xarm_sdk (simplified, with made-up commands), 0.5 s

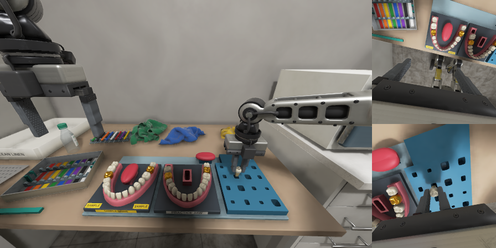R 454 -176 73, 0 0 -100, -6 -100 0, 20. L 352 244 273, 0 0 -100, 0 -100 0, 110. Base. Camera 132 1 394, 90 1 -43, 1 -100 0
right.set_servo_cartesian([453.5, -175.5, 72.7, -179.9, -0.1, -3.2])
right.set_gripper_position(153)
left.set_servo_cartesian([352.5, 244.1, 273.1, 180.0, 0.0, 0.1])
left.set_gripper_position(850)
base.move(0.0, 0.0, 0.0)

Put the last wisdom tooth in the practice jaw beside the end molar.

right.set_servo_cartesian([464.3, -86.2, 110.8, -179.9, 0.2, -1.5])
right.set_gripper_position(0)
